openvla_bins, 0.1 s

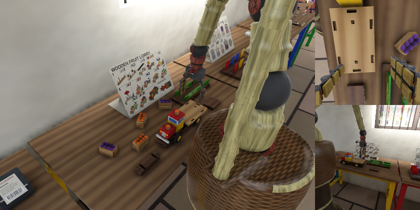R 186 -52 1261, -5 78 63, -77 -43 48, 107. Base. Camera 871, 4 -78 -62

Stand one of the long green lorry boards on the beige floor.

130 118 144 128 128 128 138 128 128 128
